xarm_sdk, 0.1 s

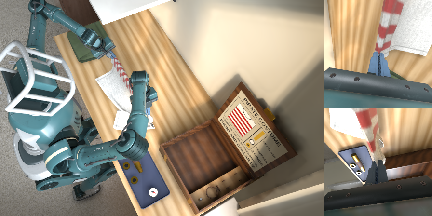R 417 -158 177, -1 -30 -95, 100 -1 -1, 4. L 418 232 134, 42 0 -91, -91 0 -42, 3. Base. Camera 180 -614 1284, 25 36 -90, 88 -48 5
right.set_servo_cartesian([417.1, -157.6, 176.8, -179.6, 17.6, 89.8])
right.set_gripper_position(28)
left.set_servo_cartesian([417.9, 232.3, 133.9, -155.0, 0.1, -90.1])
left.set_gripper_position(26)
base.move(0.0, 0.0, 0.0)

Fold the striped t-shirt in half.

right.set_servo_cartesian([434.1, -157.5, 159.8, -179.8, 17.9, 89.7])
right.set_gripper_position(1)
left.set_servo_cartesian([436.0, 232.3, 119.9, -155.5, 0.1, -90.1])
left.set_gripper_position(6)
